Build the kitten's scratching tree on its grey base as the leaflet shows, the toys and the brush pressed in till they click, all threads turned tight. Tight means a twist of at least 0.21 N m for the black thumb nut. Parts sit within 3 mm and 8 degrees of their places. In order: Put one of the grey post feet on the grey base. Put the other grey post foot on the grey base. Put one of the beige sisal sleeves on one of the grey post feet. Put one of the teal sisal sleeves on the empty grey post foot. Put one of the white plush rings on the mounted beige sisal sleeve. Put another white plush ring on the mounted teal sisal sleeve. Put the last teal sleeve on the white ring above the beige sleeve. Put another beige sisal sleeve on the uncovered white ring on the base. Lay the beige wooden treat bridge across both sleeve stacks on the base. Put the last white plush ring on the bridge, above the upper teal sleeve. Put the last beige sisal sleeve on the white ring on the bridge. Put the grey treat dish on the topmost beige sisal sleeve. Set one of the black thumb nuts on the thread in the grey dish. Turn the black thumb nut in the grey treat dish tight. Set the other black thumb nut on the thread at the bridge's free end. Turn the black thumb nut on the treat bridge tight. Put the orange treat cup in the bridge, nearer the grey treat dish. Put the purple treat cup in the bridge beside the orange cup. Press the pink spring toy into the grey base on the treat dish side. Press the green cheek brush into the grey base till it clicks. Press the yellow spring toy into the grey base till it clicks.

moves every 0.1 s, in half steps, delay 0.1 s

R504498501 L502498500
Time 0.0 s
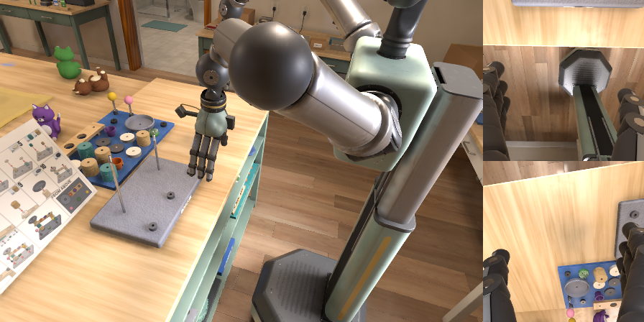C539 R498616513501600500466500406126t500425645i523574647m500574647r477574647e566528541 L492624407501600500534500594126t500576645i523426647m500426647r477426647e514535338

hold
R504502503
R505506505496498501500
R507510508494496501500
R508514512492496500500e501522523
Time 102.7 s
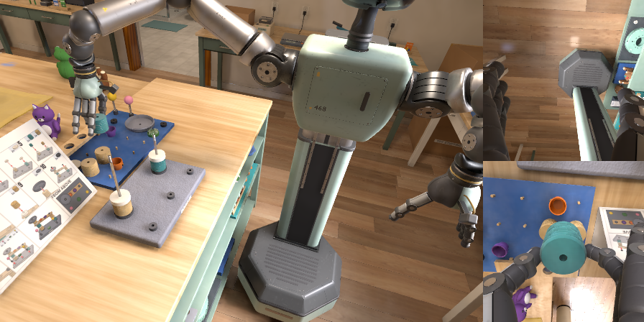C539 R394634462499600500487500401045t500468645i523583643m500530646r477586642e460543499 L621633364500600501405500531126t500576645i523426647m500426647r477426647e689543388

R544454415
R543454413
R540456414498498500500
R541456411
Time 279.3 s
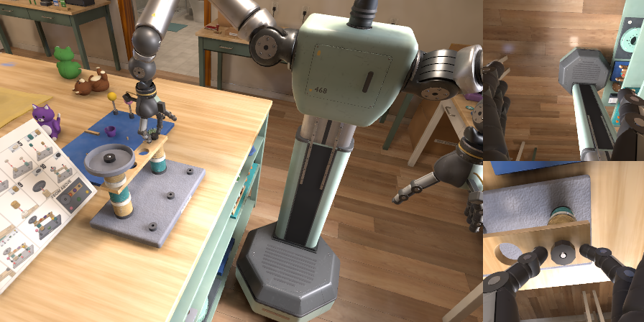C539 R437648463502600502524498597037t500472645i523599632m500527647r477602629e464525511 L616617363500600501405500532126t500576645i523426647m500426647r477426647e685528386

R502498502496394497500e507478475
R502498502498396500500
R502498502498398500500
R504498503498396500500
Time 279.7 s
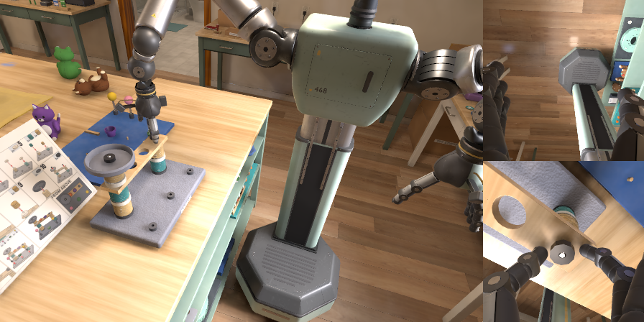C539 R437648463502600501448500586037t500472645i523599632m500527647r477602629e465520506 L616617363500600501405500532126t500576645i523426647m500426647r477426647e685528386

R504498503498396500500
R502498500498402500500
R502498500498438500500
R502498502498478500500
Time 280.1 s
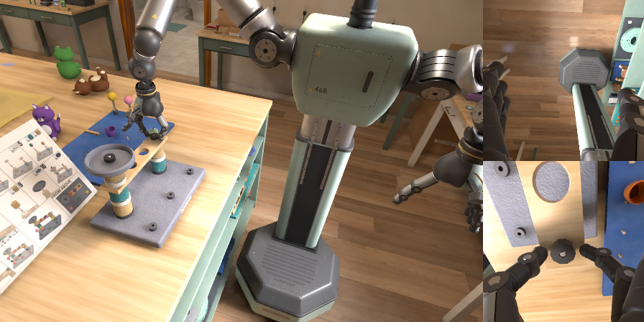C539 R437648463502600502404502526037t500472645i523599632m500527647r477602629e467517501 L616617363500600501405500532126t500576645i523426647m500426647r477426647e685528386

hold
hold
R502498502500504500500t500502500i500503497m500498500
R502498500500506500500t500506500m500494500
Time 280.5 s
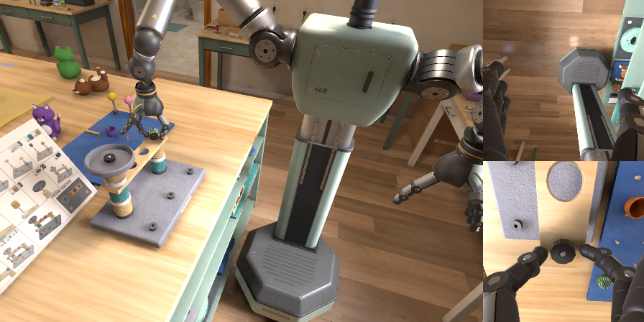C539 R437648463502600501401502517037t500472645i523599632m500527647r477602629e467516501 L616617363500600501405500532126t500576645i523426647m500426647r477426647e685528386

R502498500500506502500
R502498502500506502500t500506500i500504496m500494500
R502498502500506500500t500503500m500494500
R502498502500514500500t500500499m500494500
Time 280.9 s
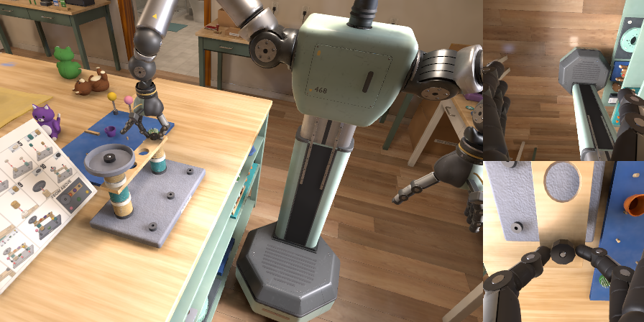C539 R437648462502600501402501521027t500476645i523598633m500521647r477602629e467516501 L616617363500600501405500532126t500576645i523426647m500426647r477426647e685528386

R502498502502548500500t500504499i500504496m500496499
R502498502502582500500t500508497i500502498m500491496r500498502
R502498500502600500500t500512496i500499501m500485493r500494505
R502498500502602500500t500512496i500496503m500484494
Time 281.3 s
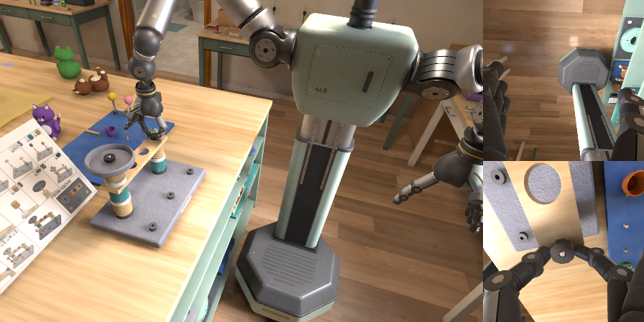C539 R437648463502600501415501553024t500477645i523598633m500519647r477602630e466518504 L616617363500600501405500532126t500576645i523426647m500426647r477426647e685528386

R502498500502602500500t500512496i500495504r500494505
R502498500502604500500i500494504r500494505
R502498500502602502500i500494504r500494505
R502498502502604502500m500484494r500494504
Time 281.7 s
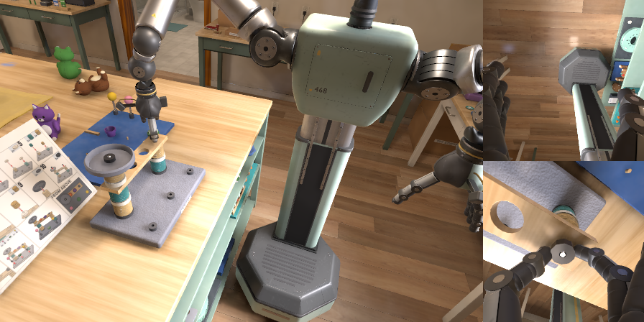C539 R437648463502600501475499597023t500478645i523593637m500519647r477596635e464522509 L616617363500600501405500532126t500576645i523426647m500426647r477426647e685528386

R500498502502602500500i500495503r500496503
R500498502502604500500
R500498502502602500500i500496503r500496502
R502498502502602500500i500496502r500499501
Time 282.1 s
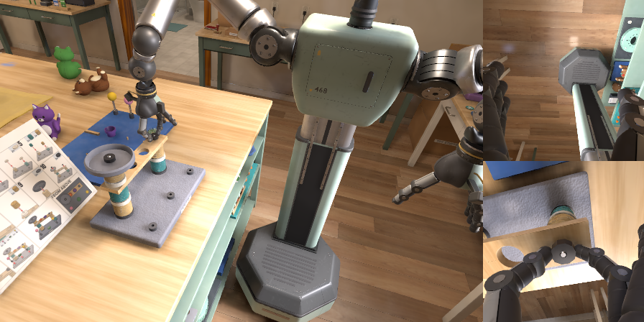C539 R437648462502600501550498587022t500479644i523587641m500519647r477590639e463526513 L616617363500600501405500532126t500576645i523426647m500426647r477426647e685528386

R502498502502604500500t500510497i500498501r500499500e494514509
R500498502502604500500i500501499r500498501
R500498502502602500500i500499500
R502498502502602500500r500496502
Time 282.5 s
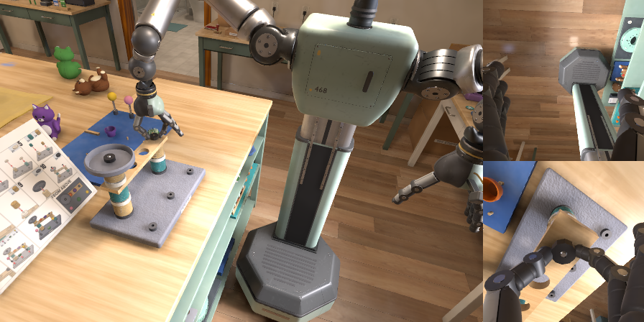C539 R437648462502600501596498527022t500479644i523584643m500519647r477587641e462530516 L616617363500600501405500532126t500576645i523426647m500426647r477426647e685528386

R502498502502604500500
R502498502502602500500i500497502m500483493r500496502
R502498502502604500500
R502498502502604500500i500497501r500496502
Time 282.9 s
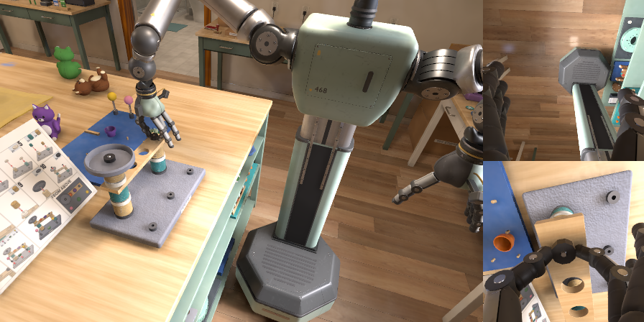C539 R437648462502600501588499453022t500479644i523582643m500519647r477583643e461534519 L616617363500600501405500532126t500576645i523426647m500426647r477426647e685528386

R502498502502604500500i500499500
R502498502502602500500
R502498502502604500500i500498500
R502498502502602500500
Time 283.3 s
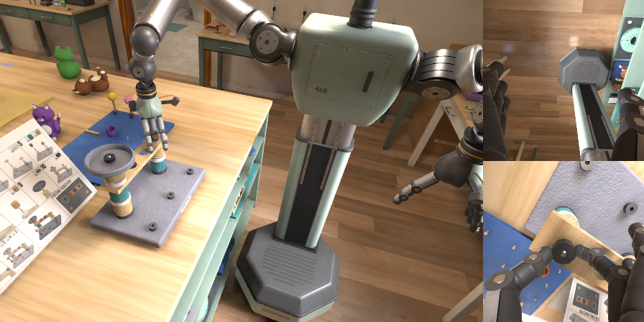C539 R437648462502600501529500404022t500479644i523580644m500519647r477580645e460537521 L616617363500600501405500532126t500576645i523426647m500426647r477426647e685528386

R502498502502602500500
R502496502502602500500
R502496502502602500500
R502498502502604500500
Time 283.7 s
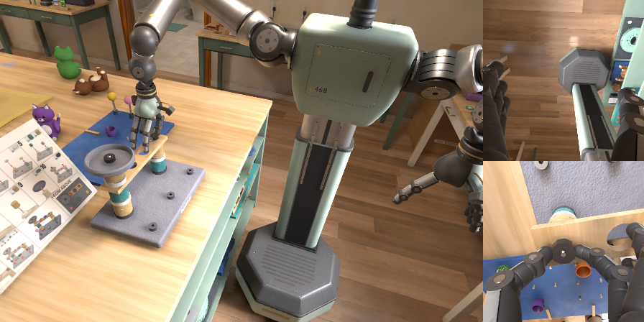C539 R437648462502600501455502411023t500479645i523577645m500519646r477580645e459540523 L616617363500600501405500532126t500576645i523426647m500426647r477426647e685528386

R502498502502604500500
R502498502502596500500
R502498502502560500500
R502498502500522500500
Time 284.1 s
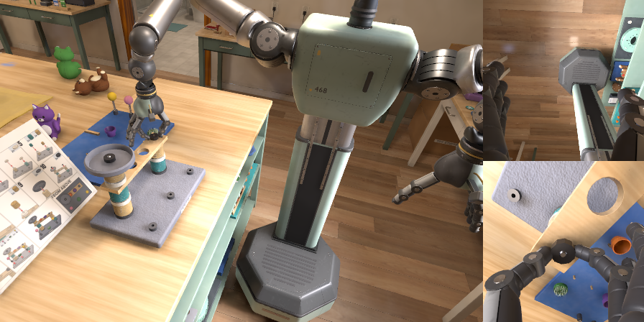C539 R437648463502600501406502466022t500479645i523577645m500519646r477580645e459543524 L616617363500600501405500532126t500576645i523426647m500426647r477426647e685528386

hold
hold
R502496502500502500500t500508498m500488496r500499500
R502496502500504500500t500503499m500496499
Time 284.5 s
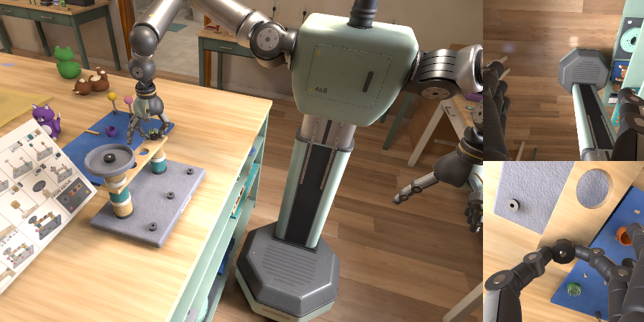C539 R437648463502600501403502475022t500479645i523577645m500519646r477580645e459544524 L616617363500600501405500532126t500576645i523426647m500426647r477426647e685528386

R502498502500504502500t500499500m500501500r500501500
Rr500501500
R502498502500500500500t500499500m500501500
R502498500500490500500m500501500
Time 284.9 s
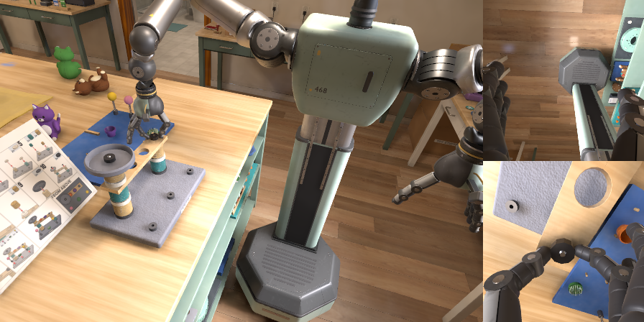C539 R437648463502600501403502477026t500477645i523577645m500520647r477580645e459543525 L616617363500600501405500532126t500576645i523426647m500426647r477426647e685528386

R502498500500454500500t500497500i500503499m500503500r500503499
R504498501498416500500t500495500i500510495m500505500r500509495
R504498503498398500500t500494500i500514493m500505500r500512493
R502498502498394500500t500497500i500514492r500510493
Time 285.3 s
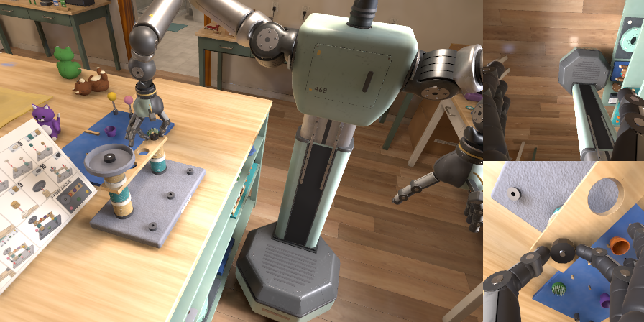C539 R437648463502600501415502448031t500474645i523580644m500523647r477583643e459542524 L616617363500600501405500532126t500576645i523426647m500426647r477426647e685528386

R502498500498394500500i500512492r500510493
R502498500498394500500i500511492r500509493
R504498501498396500500i500509493r500510492
R502498502498394500500i500506495
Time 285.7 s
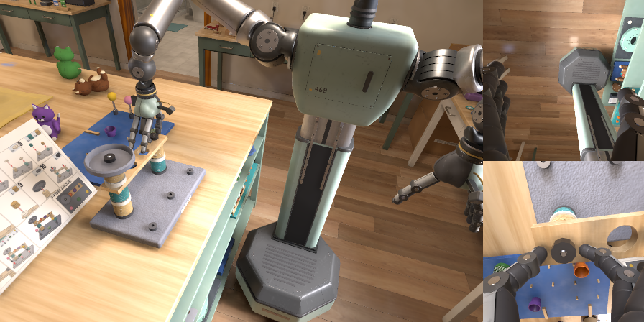C539 R437648462502600501477502403037t500471645i523596634m500526647r477596635e460540522 L616617363500600501405500532126t500576645i523426647m500426647r477426647e685528386

R502498502498394500500i500503497
R502498502498396500500
R504498501498396500500i500501499
R504498501498396500500
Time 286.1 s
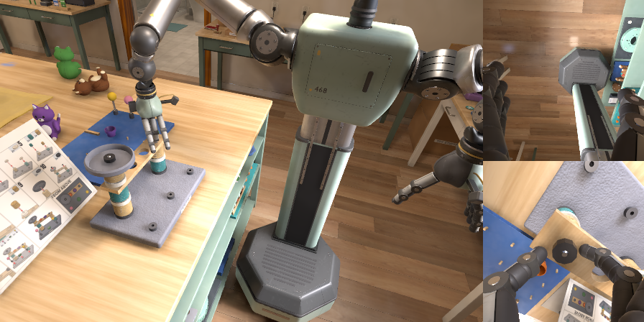C539 R437648463502600501552500415037t500471645i523602629m500526647r477602630e460536520 L616617363500600501405500532126t500576645i523426647m500426647r477426647e685528386

R502498500498396500500
R502498502498396500500
R502498502498396500500
R502498502498396500500
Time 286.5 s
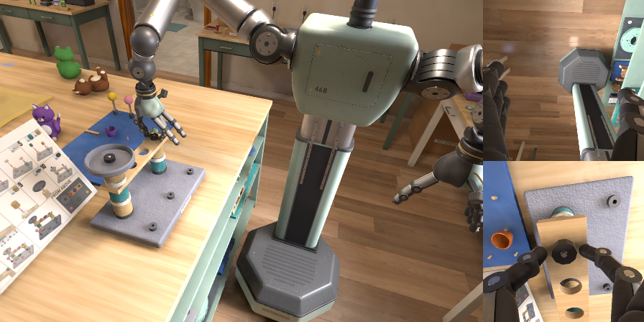C539 R437648463502600502597498476037t500471645i523602629m500526647r477602629e461533518 L616617363500600501405500532126t500576645i523426647m500426647r477426647e685528386

R502498500498394500500e506476483
R504498501496396499500
R504498503498396500500
R504498503498396500500
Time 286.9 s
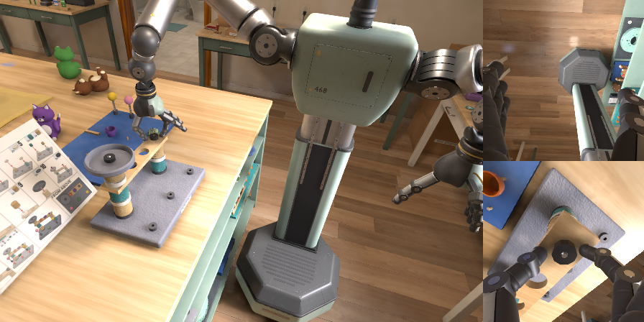C539 R437648462502600501585498552037t500471645i523602629m500526647r477602629e462528515 L616617363500600501405500532126t500576645i523426647m500426647r477426647e685528386

R502498500498396500500
R502498500498396500500
R502498502498396500500
R502496502496396499500
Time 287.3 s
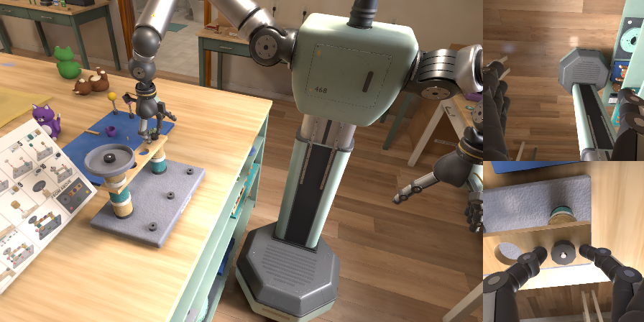C539 R437648463502600502524498597037t500471645i523602629m500526647r477602629e463525511 L616617363500600501405500532126t500576645i523426647m500426647r477426647e685528386

R504498503496394499500
R504498503498398500500
R502498502498396500500
R502498500498396500500
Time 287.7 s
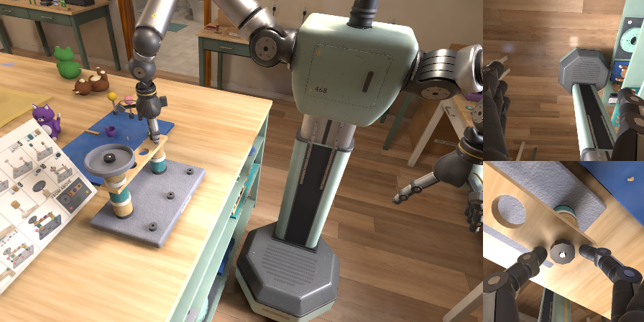C539 R437648463502600501448500586037t500471645i523602629m500526647r477602629e465521507 L616617363500600501405500532126t500576645i523426647m500426647r477426647e685528386

R502498500498396500500e508480471
R502498500498404500500
R502498502498438500500
hold
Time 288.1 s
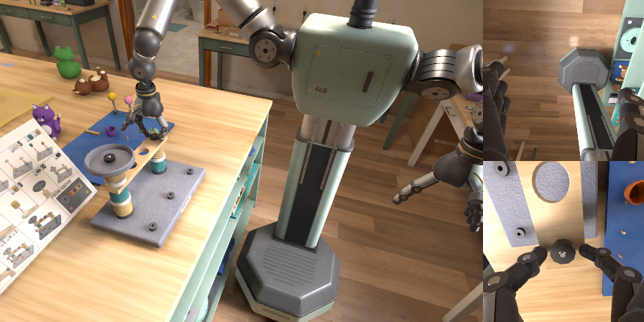C539 R437648462502600502404501527037t500471645i523602629m500526647r477602629e466517501 L616617363500600501405500532126t500576645i523426647m500426647r477426647e685528386

hold
R502498502500500500500
hold
hold
